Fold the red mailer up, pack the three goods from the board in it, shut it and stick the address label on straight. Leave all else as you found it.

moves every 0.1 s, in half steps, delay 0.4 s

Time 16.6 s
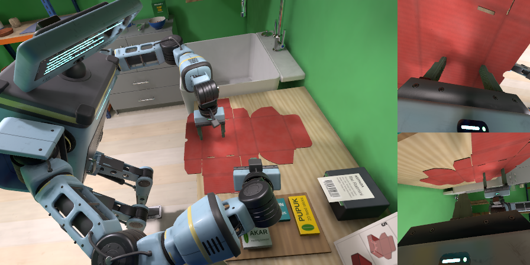C544 R526638356511548587401507508000e446624292 L494666412500600500400500498078e462601482

hold
R502502499
hold
R502502500
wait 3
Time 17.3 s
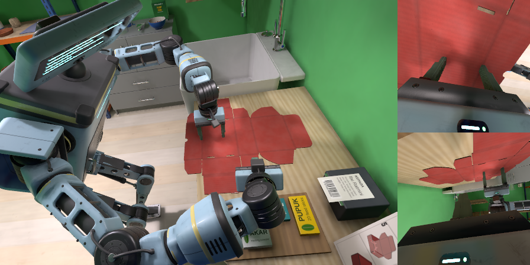C544 R526638356510548587401506508000e446624293 L494666412500600500400500498078e462601482

B491500500
B476500500
B465500500
B466501500
B479501500
hold
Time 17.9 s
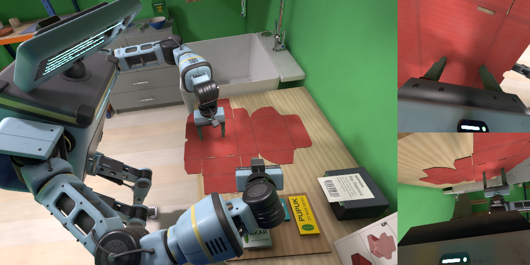C544 R526639356510548587400506508000e445624293 L493666412500600500400500498078e461600482

hold
hold
hold
hold
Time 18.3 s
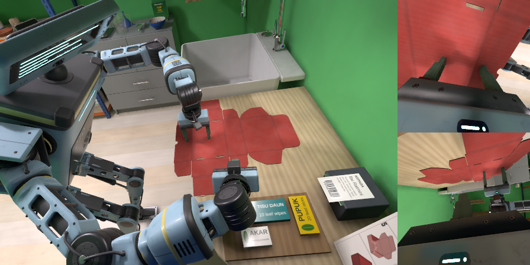C544 R511637356510548587401507508000e432624293 L478666411501600500400501498079e448601482

L503516503
hold
hold
L504490501500500500500
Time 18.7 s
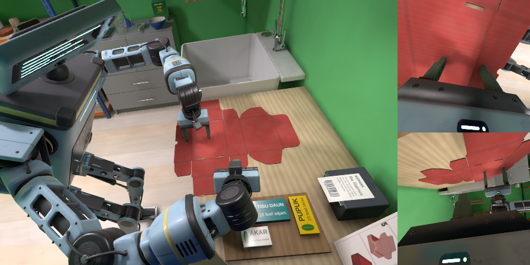C544 R512638356510548587401506508000e433624293 L479666411501600500400501498079e448601482

L506480501
L518484502
L530498505500502502500
L534508506
L530514505
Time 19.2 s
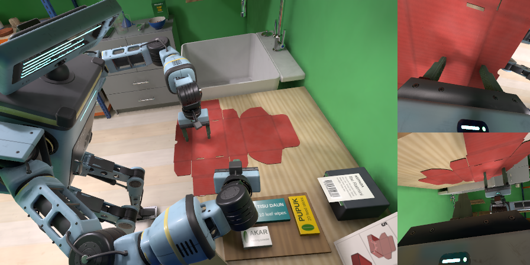C544 R513638356510548587401506508000e433624293 L479665411501600500400501498079e448600482

L517520504
L504522501
L490518500
L482518500
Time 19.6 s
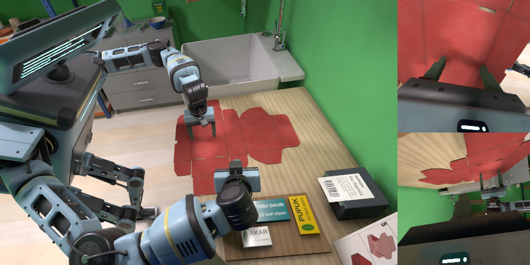C544 R513638356510548587401506508000e433624293 L485665412500600500400500499079e448601481

L473518500
L467518498e500500510
L467518498
L471518499
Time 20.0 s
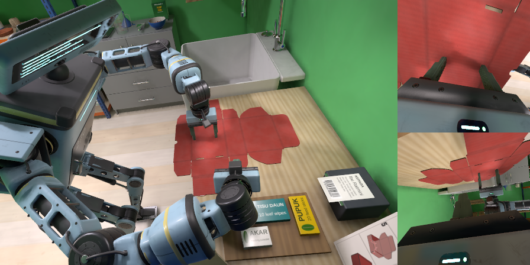C544 R513638356510548587401506508000e433624293 L486666412500600499400500499078e448602480

L479518501
L487518501
hold
hold
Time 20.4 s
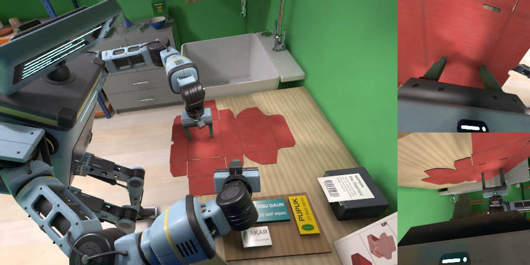C544 R513638356510548587401506508000e433625293 L481666412500600500400500499079e448601482

hold
L494518501500502492500
L494516501501500480500
L494516501500500473500
L494518501500500473500
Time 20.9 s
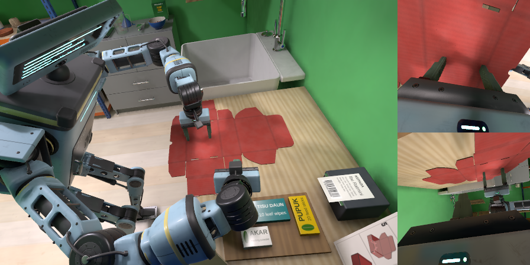C544 R513638356510548587401506508000e433625293 L480666412501600500400501499079e448601483

L494518499501500471500
R502504500 L494520499501500471500e498496508
R502520507493496502500 L496520499501500471500e499498504
R503540513484492506500 L496522499500500473500
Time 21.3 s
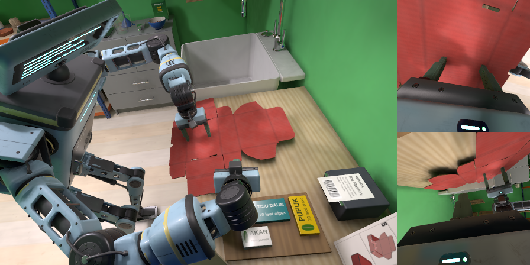C544 R513638356510548587401506508000e433625293 L480665412516599500401516499079e448599485

R503562521477486511500 L496522499500500475500
R502580527470484513500 L498524500499500479500
R501578529470484513500 L498524500498500489500
R501562529477486511500
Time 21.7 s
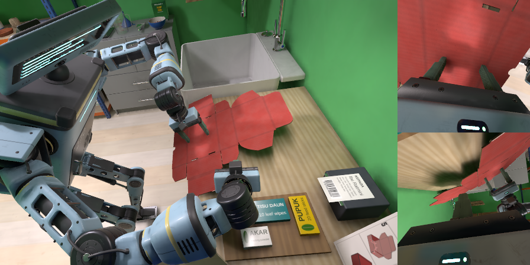C544 R512641357508551586400505506000e433625294 L479664412538592501408538499079e447596487

R501538537486492507500 L500526500
R501520546491496504500
R501508548
R501504539
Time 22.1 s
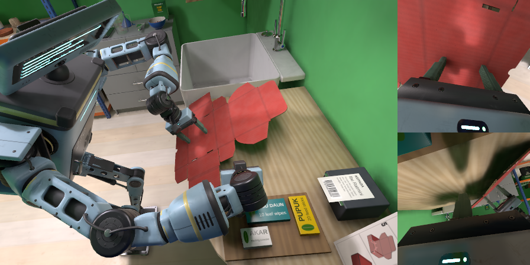C544 R512656362493567574400496494000e440624304 L479664412551586501414551500079e447596486

R501502521
R502502507
hold
hold
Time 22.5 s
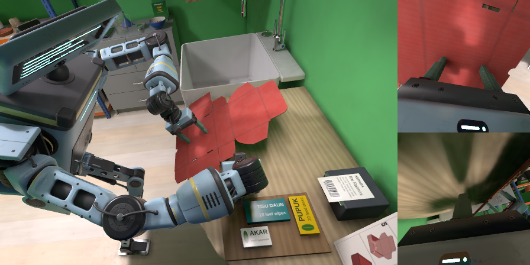C544 R512659372489571570401493491000e444623312 L479664412551586501414551500079e447596486

R493484496501502494500e489494470
R483466494501502488500
R474454498501504480500
R469452511500506473500
R468450521499506469500
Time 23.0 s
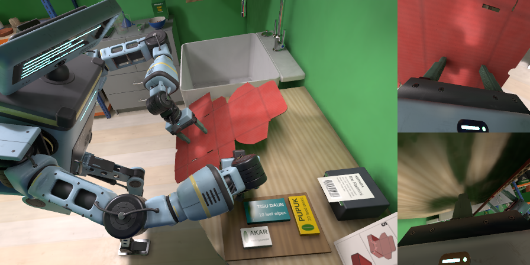C544 R512659374490571570401494492000e445624313 L479664412551586501414551500079e447596486

R472454532498504467500
R478468548496504464500
R486482558496504464500
R497498563497504470500
